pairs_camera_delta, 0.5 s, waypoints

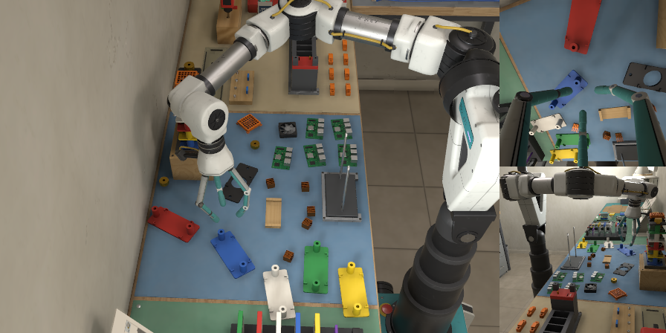R -58 108 1485, 12 76 64, 71 -52 47, 49, tips 0 -29 200, 28 16 200, -28 16 200. Base. Camera 1283, -2 -65 -76

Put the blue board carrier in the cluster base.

position x=-10 y=+36 z=+13 rotation rx=-1.0 ry=-4.9 rz=-3.7 grip=-20 thumb thumb_x=+0 thumb_y=+7 thumb_z=+0 index index_x=-8 index_y=-5 index_z=+0 middle middle_x=+8 middle_y=-5 middle_z=+0 | base forward=+0 left=+0 turn_left=+0.0
